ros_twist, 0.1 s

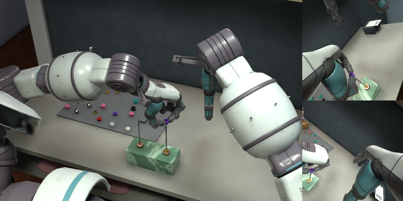R 590 -403 306, 0 0 -100, 100 0 0, 119, tips 21 -14 152, 30 130 154, 6 130 155. L 595 -266 183, 2 -1 -100, -77 64 -2, 1, tips 25 -42 133, 27 -73 135, 9 -55 81. Base. Camera -406 -519 1071, 76 22 -61, 26 -96 -3

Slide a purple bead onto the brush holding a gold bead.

right_twist: {linear: {x: 0.000, y: 0.000, z: 0.000}, angular: {x: 0.00, y: 0.00, z: 0.00}}
right_gripper: {position: 0.119}
right_thumb: {thumb_x: 0.000, thumb_y: 0.000, thumb_z: 0.000}
right_index: {index_x: 0.000, index_y: 0.000, index_z: 0.000}
right_middle: {middle_x: 0.000, middle_y: 0.000, middle_z: 0.000}
left_twist: {linear: {x: 0.001, y: 0.000, z: -0.031}, angular: {x: 0.00, y: 0.00, z: 0.00}}
left_gripper: {position: 0.000}
left_thumb: {thumb_x: 0.000, thumb_y: 0.000, thumb_z: 0.000}
left_index: {index_x: 0.000, index_y: 0.000, index_z: 0.000}
left_middle: {middle_x: 0.000, middle_y: 0.000, middle_z: 0.000}
cmd_vel: {linear: {x: 0.000, y: 0.000}, angular: {z: 0.00}}
